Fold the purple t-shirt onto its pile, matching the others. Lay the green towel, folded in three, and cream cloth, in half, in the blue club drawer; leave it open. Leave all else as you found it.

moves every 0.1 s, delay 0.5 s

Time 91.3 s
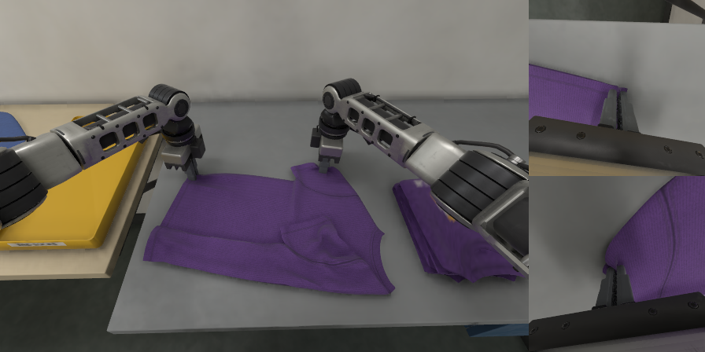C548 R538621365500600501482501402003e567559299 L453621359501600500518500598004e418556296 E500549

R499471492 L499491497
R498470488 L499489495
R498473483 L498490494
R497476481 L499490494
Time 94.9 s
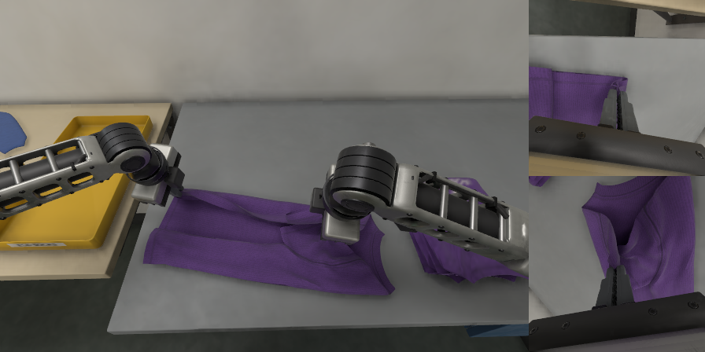C548 R530602315506594535483535408003e594571279 L450614341506594535517465592004e391556276 E500549

R497515486503493497500 L499504495510500497500
R497515487502493497500 L499504496510500497500
R498517489502493496500 L499505496511499498500
R499518492503493497500 L499505495512499498500
R499518493503494497500e500512486 L499504495513500497500
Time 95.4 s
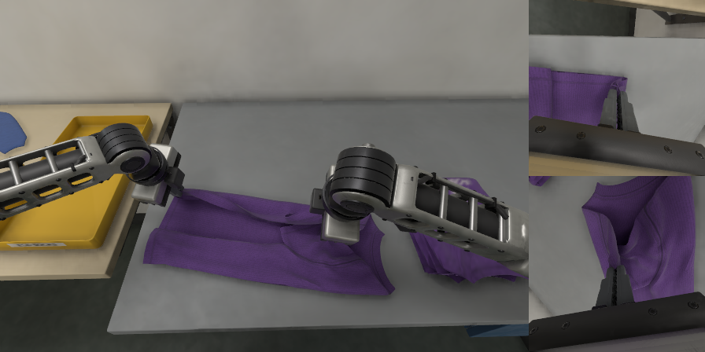C548 R530604314507593535487536408003e594572277 L450614340507592538517461591004e390556273 E500549

R499516493502494497500e498515484 L499503496512501497500
R499510496e498509490 L499502497508500499500
R500503499501499499500
hold
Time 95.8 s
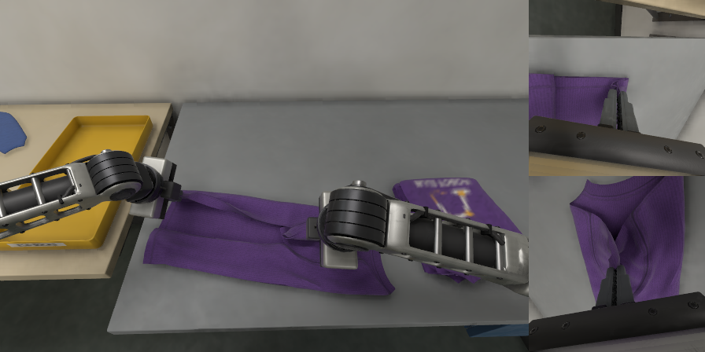C548 R529610309508592539497540408003e595573275 L449616339509586550515449585004e387558268 E500549

hold
R500500500
R500500500500500500512 L500500500500500500512
R499500498 L500499499
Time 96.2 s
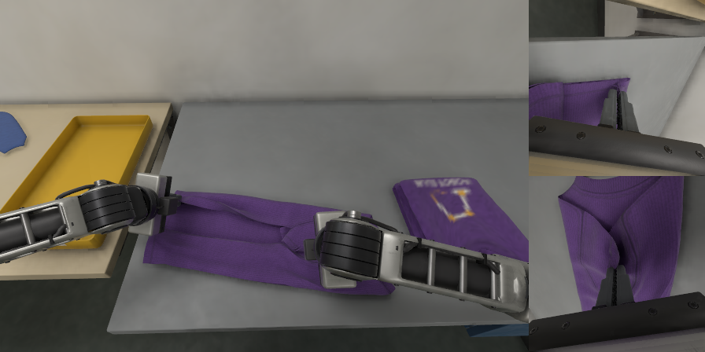C548 R529616307508590543505542410003e595578270 L449617337512576564514435575004e384559262 E500549

R499499497500499501525e499504495 L500498497499501500517
R499497496e499504495 L499496496
R500496495500500500500 L499495495
R499494495 L499493494
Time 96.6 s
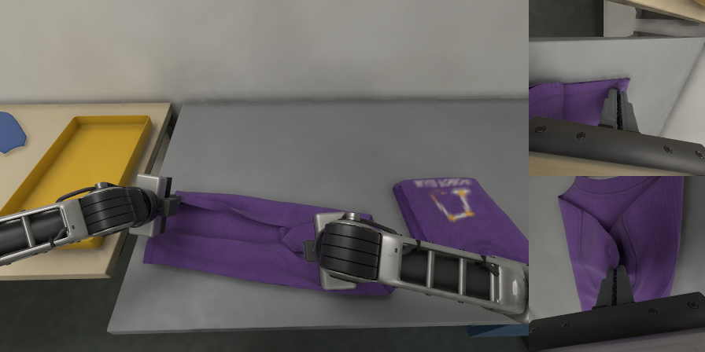C548 R529616307508590543506543410003e594578270 L449617337511576564513435575006e384560262 E500549

R500491495499499500505 L499491494499500500505
R504487495496495499500 L499488495494502502500
R508484495493491498506 L499485495490504504506
R510482495491489498500 L499484494488505505500
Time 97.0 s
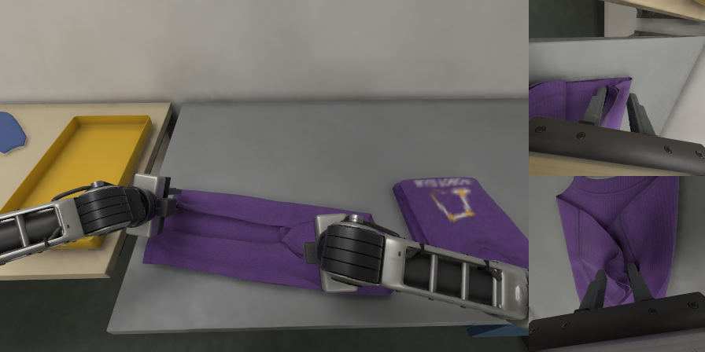C548 R528615305507590543506543410033e594579268 L449616335512577563514436575033e384559261 E500549

R509481495491489498505 L499485494487505505505
R510482495491489497500 L499485494487505506500
R510482495491489497506 L499484494487505506506e504488516
R510482495491489498500e509484508 L499483494488505505500
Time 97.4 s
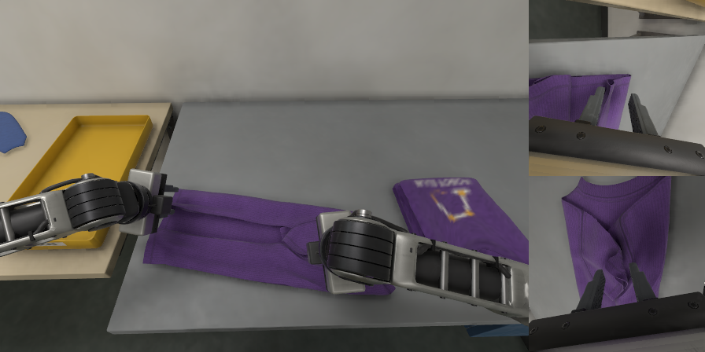C548 R530610303506592539513538408044e596577269 L448610333511582557518442580044e382555262 E500549

R509484496492490498500e510481509 L499485494489505504500
R506490498495494499500 L500491496493503503500
hold
L499501500
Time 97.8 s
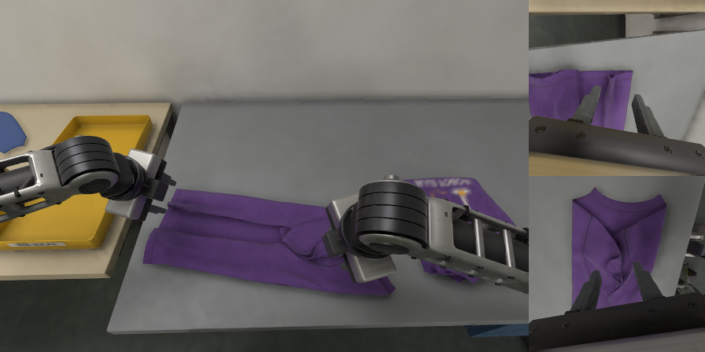C548 R534601300504596527530524408055e599572272 L448604330508592539528460587055e383550268 E500549

hold
hold
R500500500500501500500 L501500500500502500504
R499502503498504499500e497496507 L504501498499515503500
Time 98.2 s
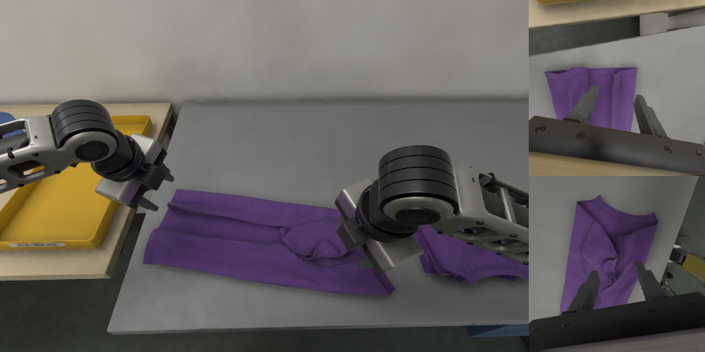C548 R537597299503598520539517409055e602567275 L447599328505596529534471589055e385548272 E500549

R498503507496507499497e496492512 L506503497498529506505
R497504509496508499500e495490514 L507504497497535508500
R496504509496508499500e495491513 L508503497497536508505
R497503509496508499500e494494510 L508503496497537508500
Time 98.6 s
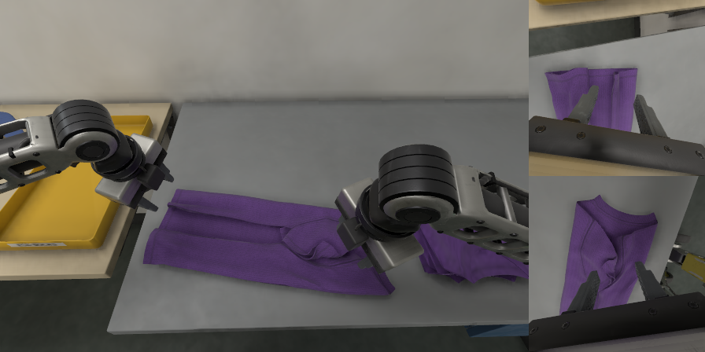C548 R537597299503598519538517409055e602567275 L447600328506596529535471589058e385548272 E500549

R497503509495509499500e493495510 L507503496497537508504
R497504508495509499500e493497509 L507503496497536508500
R497503509496508499497e493496509 L507504496497536508505
R497503508496508499500e494496508 L507503497497537508500
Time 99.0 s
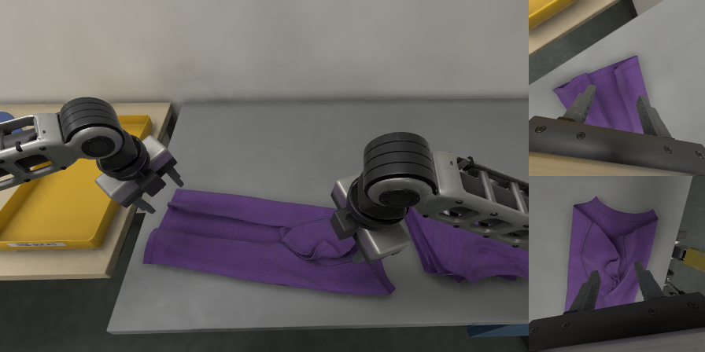C548 R536598302506599514530512405052e601564279 L450601327507597523570479568069e386547274 E500549

R497503508496508500500e495495507 L506503497497536508503
R498505508498507501500e498497504 L506504497498535506500
R498506506500506502500 L506505498499535503504
R498506505500505502500 L506506499499535502500
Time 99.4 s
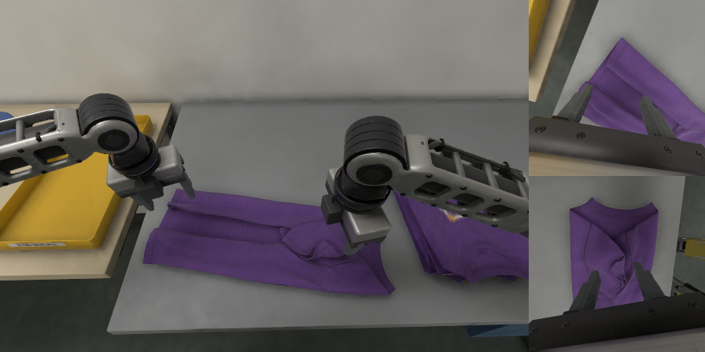C548 R534600306509599506517504402052e598561283 L453602325506599514597491521078e389546278 E500549

R498506505500505502500 L506506499499534502504
R498507506500506502500 L506506498499534502500
R498507506501506502500 L505505498498534502503
R498506505501505503500 L505505498498534502500
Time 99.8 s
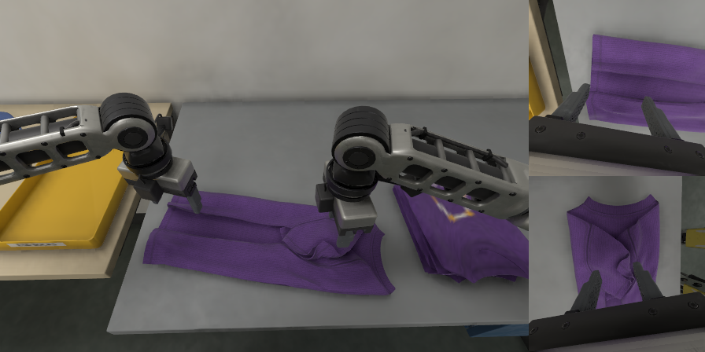C548 R533602309509600500506500400049e595560286 L456604324502600509595501468084e392545282 E500549

R498506505500505503500 L506506499499534502504e506497506
R499506506500506502500 L506506499499535502500e505496506
R498506506500506502500 L505505499499535502504
R498506505500505502500 L505506498499534502500
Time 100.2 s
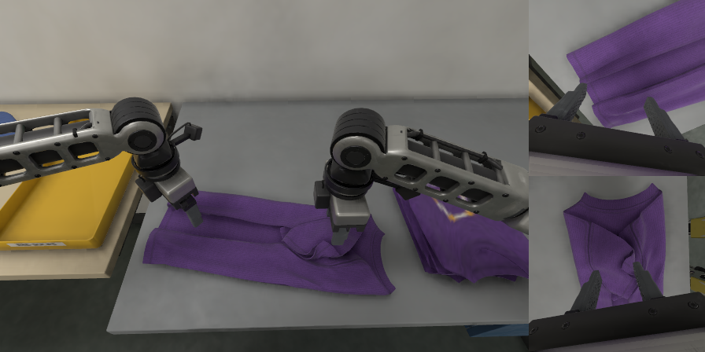C548 R533604312507600500497500400049e595561285 L458606323503600505567502425091e394545284 E500549

R498506505500505502500 L505505499499531502500
L503503499499520501500
L501501500
R500500500
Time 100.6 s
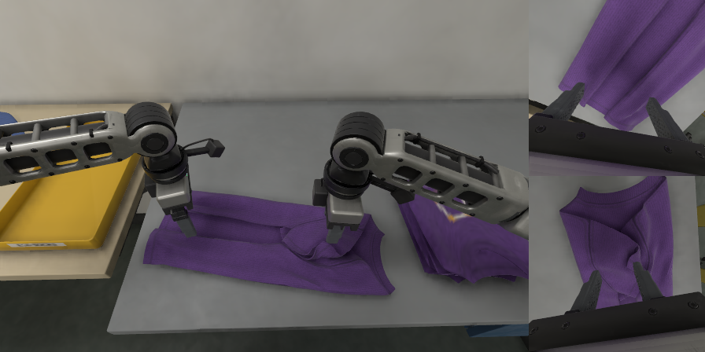C548 R532607314502600500488500401049e595563284 L461609323502600501514501401099e397545288 E500549

hold
R500501500500500500484 L500501500500500500467
R500506500 L500506500
R500511500501500501475 L500511500500500500460
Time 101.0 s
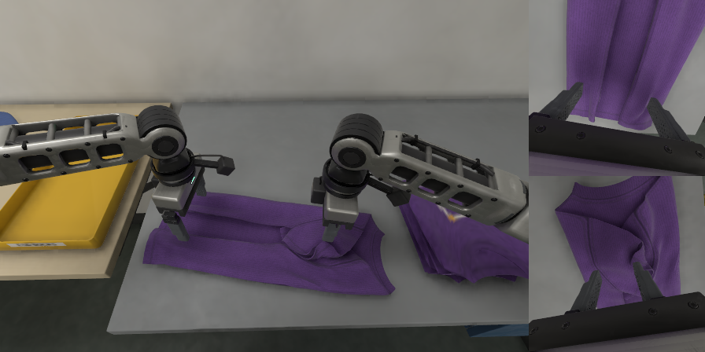C548 R531609316501600499483499401049e595564284 L462611322500600500484500401099e399545289 E500549

R500514500 L500513500500500500467
R500514500500500500483 L500513499500500500460
R500514500 L500514499500500500467
R500513500 L500513500
R500508500 L500508500
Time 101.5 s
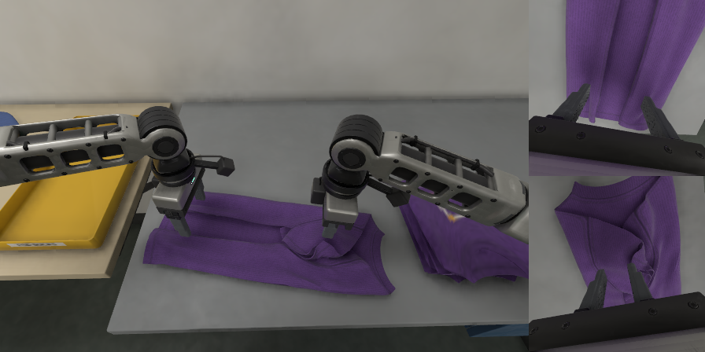C548 R531611316500600500484500401020e595564283 L462612323500600500484500401055e400546289 E500549

hold
R500500500
hold
hold
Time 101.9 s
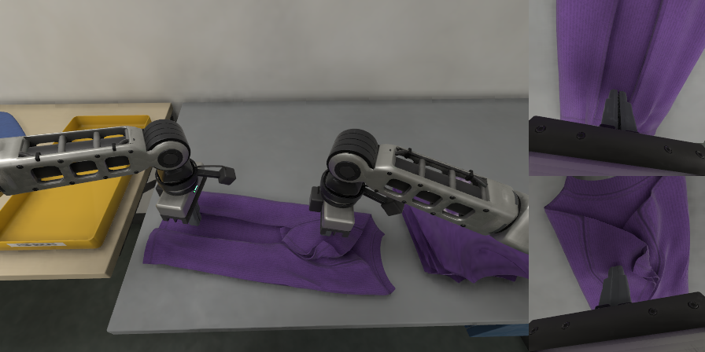C548 R531617316500600500484500401000e595567282 L462618322500600500484500401000e400548289 E500549

R500501500 L500500500
R500502500 L500501500
R500503500 L500502500
L500503500
R500502500 L500503500
R500502500 L500502500
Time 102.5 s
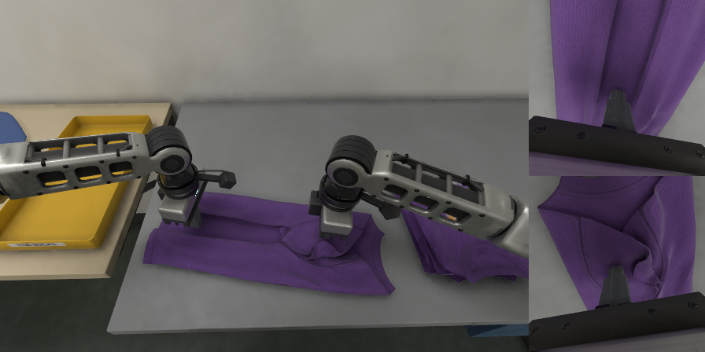C548 R531618316500600500483500401000e595567281 L462620322500600500484500401000e400549288 E500549

R500503500
L500501500
hold
hold
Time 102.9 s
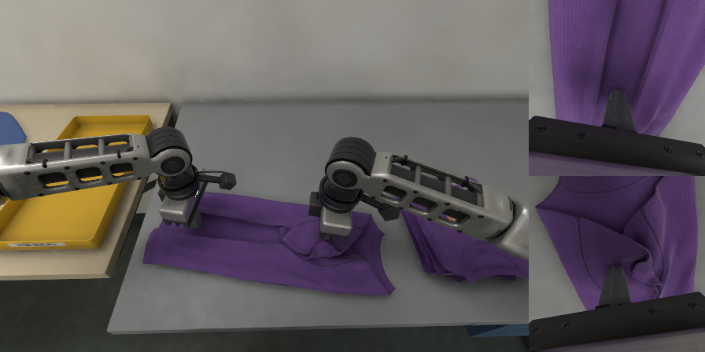C548 R531619316500600500483500401000e594567281 L462620322500600500484500401000e401549288 E500549

hold
L500489500
L500480500501499500540
L500484500501499500540
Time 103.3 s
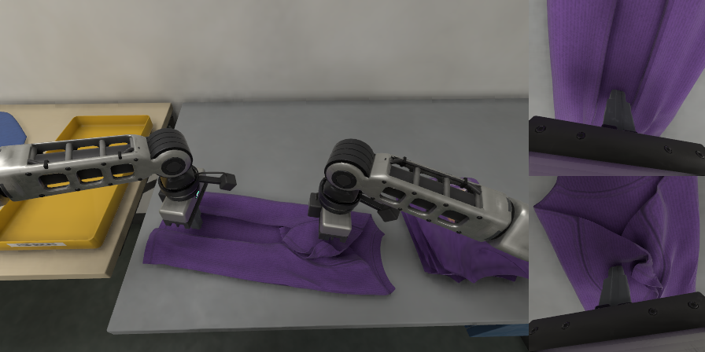C548 R531620316500600500483500401000e594567281 L462621322500600500484500401000e401549288 E500549

L500494500500500500540
L500499500499500500540
L500500500500500500540
L500500500500500500519
L500502500
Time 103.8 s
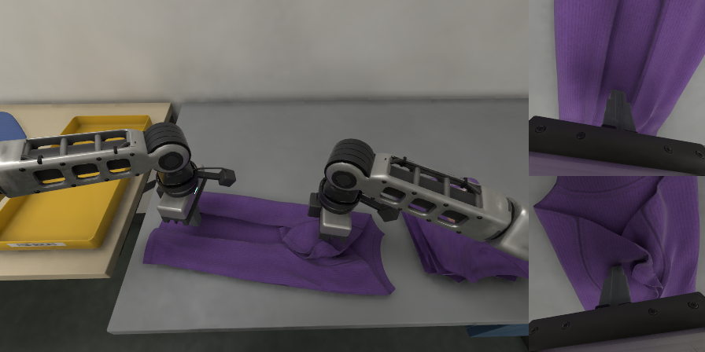C548 R531620316500600500483500401000e594567281 L462617322500600500484500401012e400548288 E500549

L500510500
L500518500
L500514500
hold
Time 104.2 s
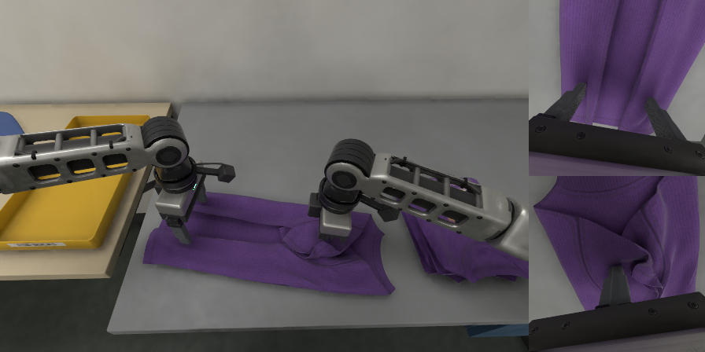C548 R531620316500600500483500401000e594567281 L462615322500600501485501401099e400547289 E500549

hold
hold
hold
L500501500
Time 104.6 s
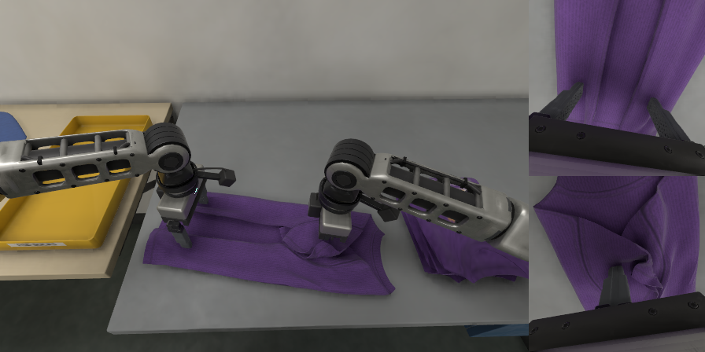C548 R531620316500600500483500401000e594567281 L462619322500600500485500401099e400549288 E500549

L500502500
hold
hold
L500502500
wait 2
R500500500500500500510
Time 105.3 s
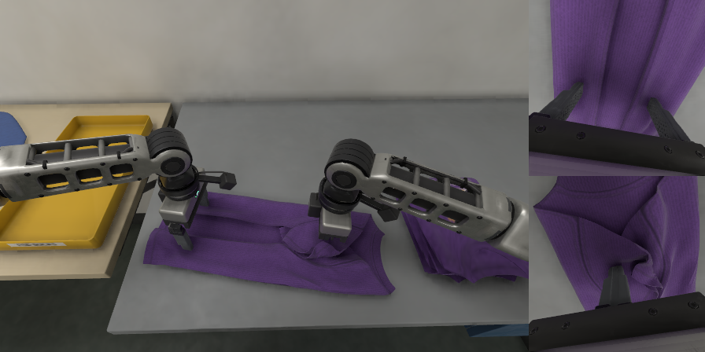C548 R531620316500600500483500401000e594567281 L462620322500600500485500401099e401549288 E500549

R500498499500499500508
R499496498500499500533 L500502500
R499497495
R498500493500500500540
R499501492
R498501492500500500522
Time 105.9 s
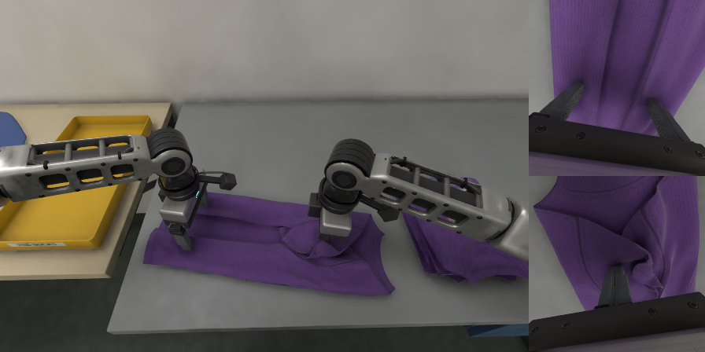C548 R531620316500600500484500401010e594567281 L462621322500600500485500401099e401550288 E500549

R499500494
R499500495500500500516
R499500497
R499500498
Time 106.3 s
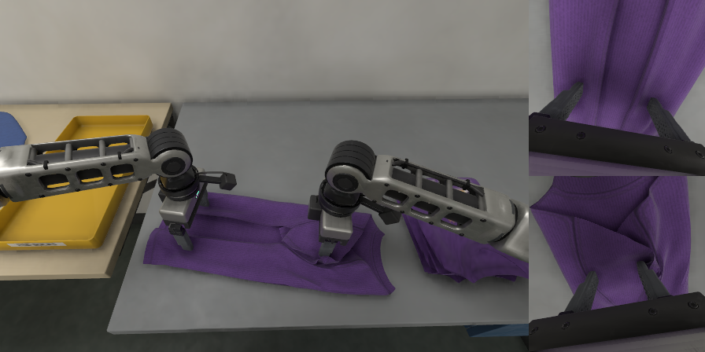C548 R530619313500600500484500401060e595568281 L462621322500600500485500401099e401550288 E500549

R500501499
hold
R500501500
hold
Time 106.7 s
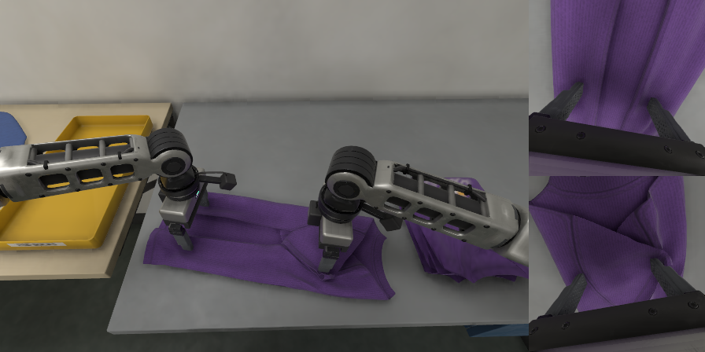C548 R530619311500600500484500401098e595568280 L462621322500600500485500401099e401550288 E500549

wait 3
R500501500
R500502500
R500503500
R500503500
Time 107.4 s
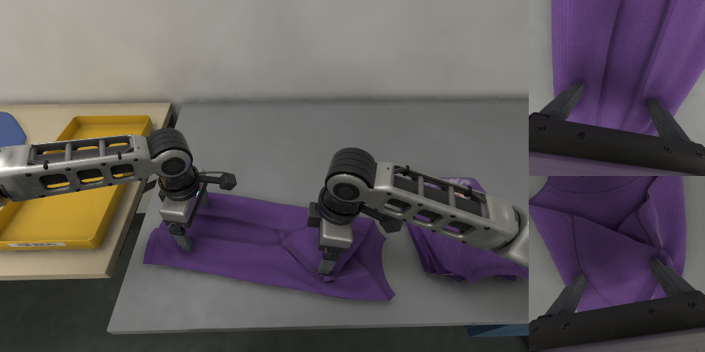C548 R530619310500600500484500401098e595568280 L462621322500600500485500401099e401550288 E500549

hold
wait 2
R500502502500498500500 L500502498501498500500
R501502507500494500500 L499502494501495500500
R502501510500492500500 L498502490500492500500
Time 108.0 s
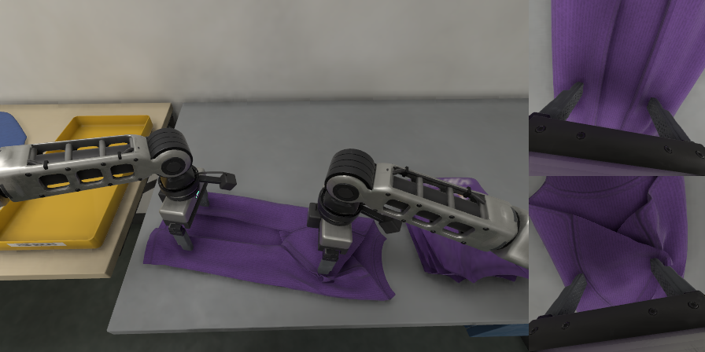C548 R530620310500600500484500401098e595569280 L462621322500600500485500401099e401550288 E500549

R502502512500491500500 L498502489500491500500
R501502512500491500500 L498502489500491500500
R500502512501491500500 L499502489500491500500
R500502512501490500500 L500502488500491500500
R500502512500490500500 L500502488500490500500
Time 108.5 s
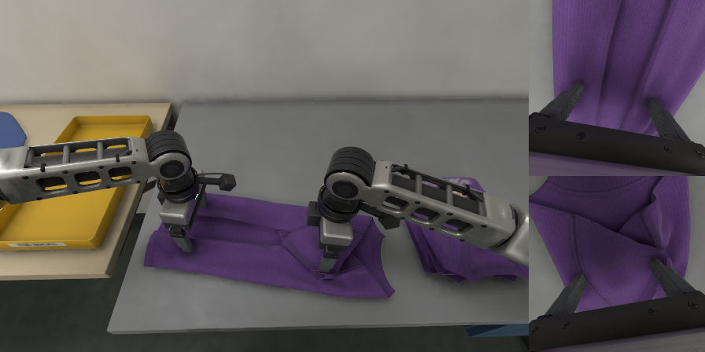C548 R530620313500600500491500400098e595568280 L462621320500600500491500400099e400550287 E500549

R500502512500491499500 L500502489500490500500
R500502511501491499500 L500502489500491500500
R499502511501491500500 L501502488500491500500
R499502511500491500500 L502502488500490500500
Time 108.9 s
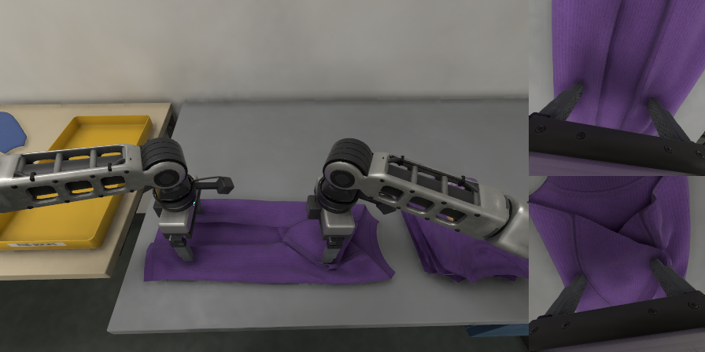C548 R530620317499600500505500400098e594567283 L462621316500600500504500400099e398551286 E500549

R499502512500491500500 L503502489500490500500
R498502512501490500500 L503502489500491500500
R498502512501490500500 L503502489500491500500
R498502511500491500500 L503502489500491500500
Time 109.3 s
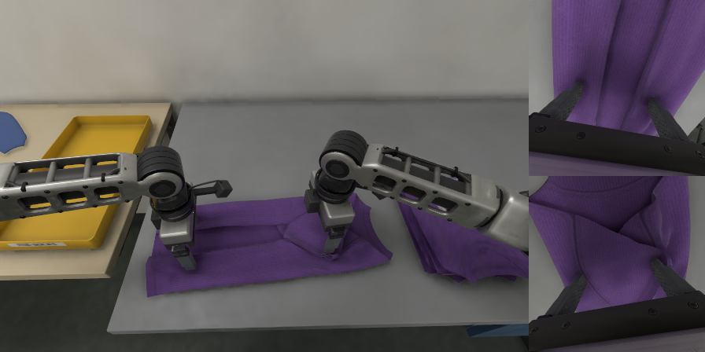C548 R530620321500600500517500401098e592566284 L462621312500600500516500401099e397552284 E500549

R497502511500491500500 L503502489500491501500
R496502511501491500500 L504502490500490501500
R497502511501491500500 L505502490500490500500
R497502511500490500500 L506502490500491500500
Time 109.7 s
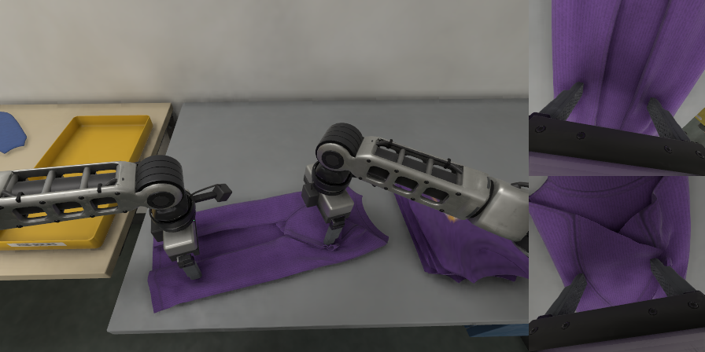C548 R529620326500600500530500405098e590565287 L463621307500600500530500404099e396553283 E500549

R496502511500490500500 L506502489501491500500
R495502511501491500500 L506502490501491500500
R495502510501491500500 L506502490500491500500
R495502510500490500500 L507502491500490500500
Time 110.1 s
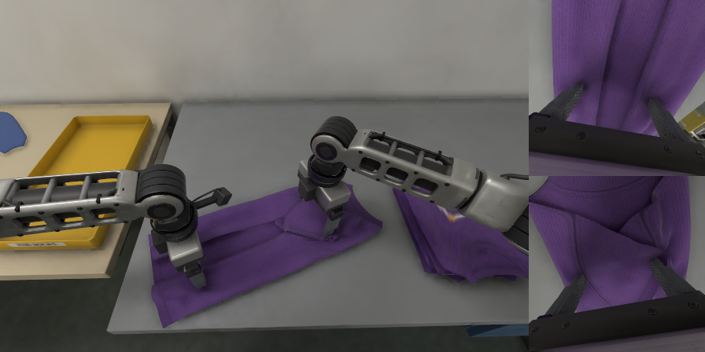C548 R528620331500600500542500409098e587563289 L465621303500600500543500410099e397555282 E500549

R495502510500490500500 L507502491500490500500
R495502510500491500500 L508502491500491500500
R495502509500491500500 L508502491500491500500
R494502509501491501500 L508502492500490501500
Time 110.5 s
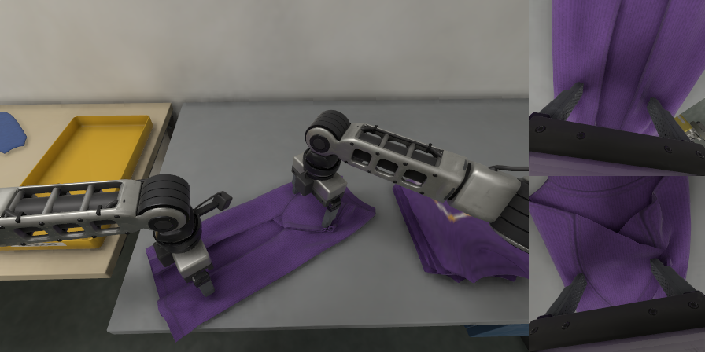C548 R525620335500600500556500417098e583562292 L468621298500600501555500417099e398557282 E500549

R493502509501491501500 L509502492500491501500
R493502509500490500500 L510502492500491500500
R493503509500490500500 L509502493500490500500
R493502509500491500500 L509502493500490500500
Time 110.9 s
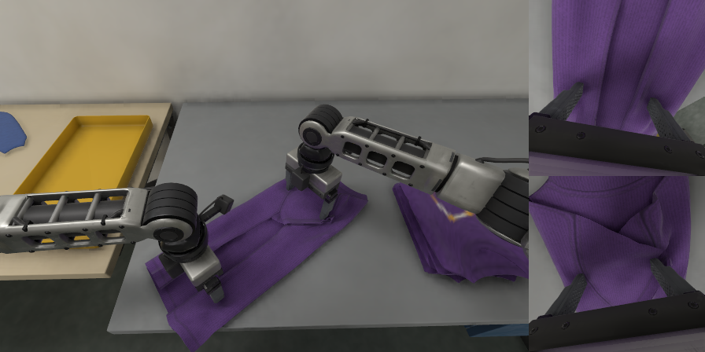C548 R524620339500600499565499424098e580561294 L471621295500600500565500424099e399559282 E500549

R493502508501491500500 L510502493501491500500
R493502508501491500500 L510501494500491500500
R493502507500490500500 L511501494500491500500
R492503507500490500500 L511502495500491501500
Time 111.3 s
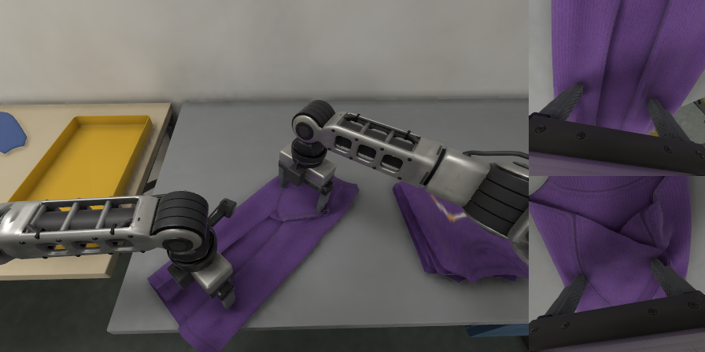C548 R521620342500600500575500434098e576560296 L474621291500600500575500434099e402562282 E500549

R492502507500491501500 L511502495500490501500
R492502507500491501500 L511502495500490500500
R491502507500491500500 L511501496500491500500
R491502506501490500500 L512501496500491500500
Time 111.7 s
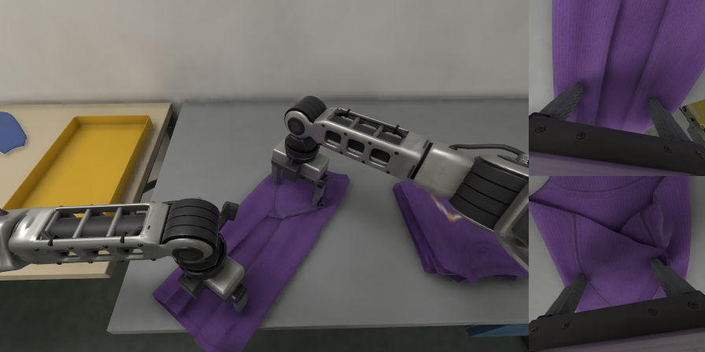C548 R518620346500600500583500445098e572559298 L478621289500600500583500444099e406566283 E500549

R491503506501490500500 L512502497500490500500
R492503505500491500500 L512502497501490500500
R491502505500491501500 L512502497501491500500
R491502505500491501500 L512502498500491500500
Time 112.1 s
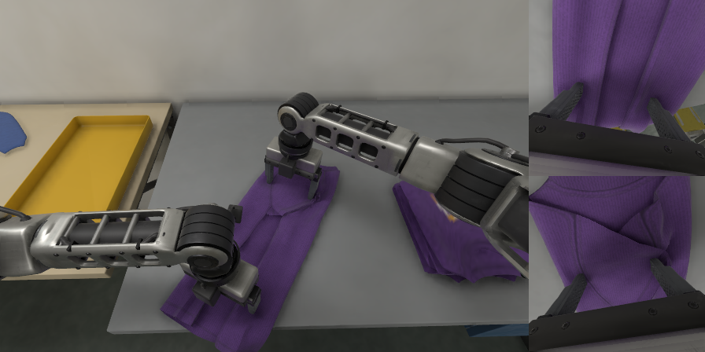C548 R514620349500600499591500458098e566558300 L484621286500600500591500458099e412570284 E500549

R490502505500490500500 L512502498500491501500
R490503505500490500500 L512502499500490501500
R490503504500491501500 L513501499500490500500
R491502503500491501500 L513502500500491500500
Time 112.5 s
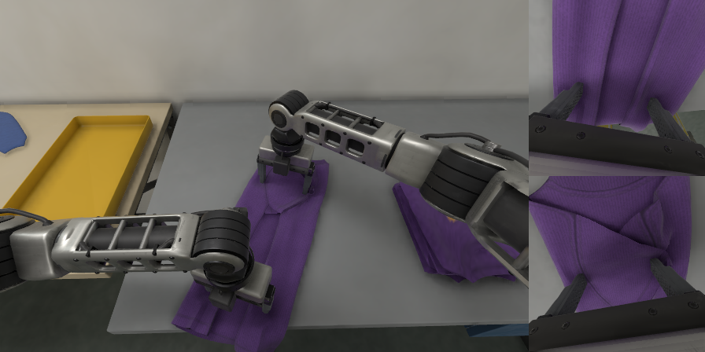C548 R510620351500600500596500471098e562557301 L489621285500600501596500471099e417573284 E500549

R491502503500491500500 L513502500500491500500
R490502503501490500500 L513501501500490500500
R490502503501490500500 L513502501500490501500
R491503502500491500500 L513502501500491501500
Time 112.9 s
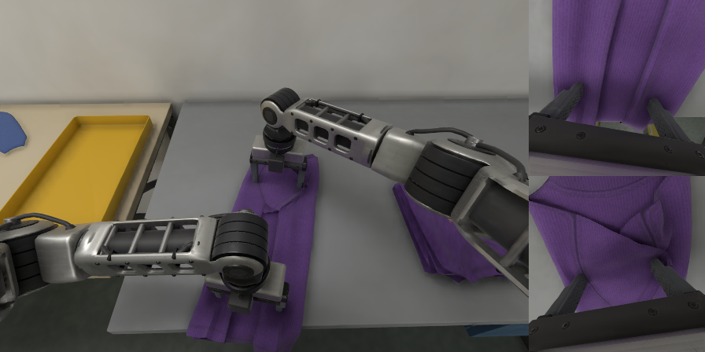C548 R507620353500600500598500483098e557556302 L494621284500600501598500482099e421575284 E500549

R492503502500493501500 L510502501500493500500
R496502501500496501500
hold
hold
